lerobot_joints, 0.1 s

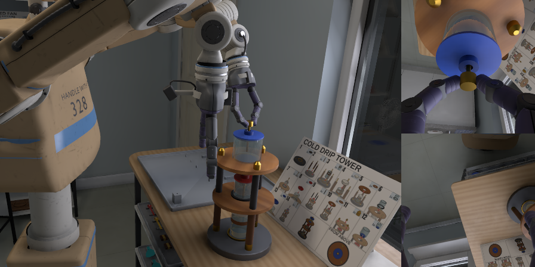R joints 125 22 -103 104 -83 31 80, 366 -184 410, 0 0 -100, 0 100 0, 126, tips 0 -74 146, 0 74 147. L joints 112 19 -105 74 -62 24 4, 520 113 388, 19 -37 -91, 86 51 -2, 12, tips 0 15 145, 0 -14 146. Torso joints 663. Base. Camera 274 -857 687, 11 94 -33, 99 -10 5
{"right_j1.pos": 125.1, "right_j2.pos": 22.3, "right_j3.pos": -102.7, "right_j4.pos": 104.0, "right_j5.pos": -83.4, "right_j6.pos": 31.3, "right_j7.pos": 79.9, "right_grip.pos": 100, "right_thumb_x.pos": 0.0, "right_thumb_y.pos": -74.4, "right_thumb_z.pos": 146.1, "right_index_x.pos": 0.0, "right_index_y.pos": 73.7, "right_index_z.pos": 146.7, "left_j1.pos": 111.9, "left_j2.pos": 19.0, "left_j3.pos": -104.8, "left_j4.pos": 73.6, "left_j5.pos": -62.2, "left_j6.pos": 23.7, "left_j7.pos": 3.7, "left_grip.pos": 10, "left_thumb_x.pos": 0.0, "left_thumb_y.pos": 15.1, "left_thumb_z.pos": 144.9, "left_index_x.pos": 0.0, "left_index_y.pos": -14.0, "left_index_z.pos": 146.0, "t1.pos": 663.2, "forward.pos": 0.0, "left.pos": 0.0, "turn_left.pos": 0.0}

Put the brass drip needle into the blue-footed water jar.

{"right_j1.pos": 125.1, "right_j2.pos": 22.3, "right_j3.pos": -102.7, "right_j4.pos": 104.0, "right_j5.pos": -83.4, "right_j6.pos": 31.3, "right_j7.pos": 79.9, "right_grip.pos": 100, "right_thumb_x.pos": 0.0, "right_thumb_y.pos": -74.4, "right_thumb_z.pos": 146.1, "right_index_x.pos": 0.0, "right_index_y.pos": 73.6, "right_index_z.pos": 146.8, "left_j1.pos": 110.4, "left_j2.pos": 19.4, "left_j3.pos": -104.9, "left_j4.pos": 74.4, "left_j5.pos": -61.2, "left_j6.pos": 22.1, "left_j7.pos": 3.8, "left_grip.pos": 0, "left_thumb_x.pos": 0.0, "left_thumb_y.pos": -9.8, "left_thumb_z.pos": 131.6, "left_index_x.pos": 0.0, "left_index_y.pos": 22.9, "left_index_z.pos": 123.3, "t1.pos": 663.2, "forward.pos": 0.0, "left.pos": 0.0, "turn_left.pos": 0.0}
